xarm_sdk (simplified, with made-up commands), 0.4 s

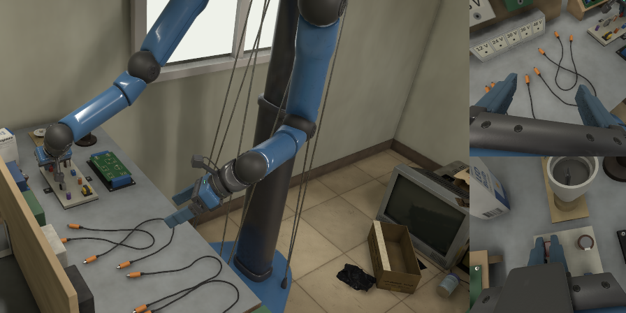R 577 -335 37, -6 -61 -79, -100 10 0, 11. L 481 198 170, 59 -50 -64, -72 -68 -13, 94. Base. Camera 1019 887 901, -61 -58 -54, -73 67 11
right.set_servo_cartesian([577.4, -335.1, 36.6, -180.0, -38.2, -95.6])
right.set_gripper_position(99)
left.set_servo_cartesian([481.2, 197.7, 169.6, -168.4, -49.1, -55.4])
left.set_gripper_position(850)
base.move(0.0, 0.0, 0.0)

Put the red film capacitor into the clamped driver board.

right.set_servo_cartesian([567.4, -323.8, 61.1, -180.1, -38.1, -95.6])
right.set_gripper_position(72)
left.set_servo_cartesian([480.8, 197.8, 169.8, -168.4, -49.1, -55.4])
base.move(-0.1, 0.0, 0.0)
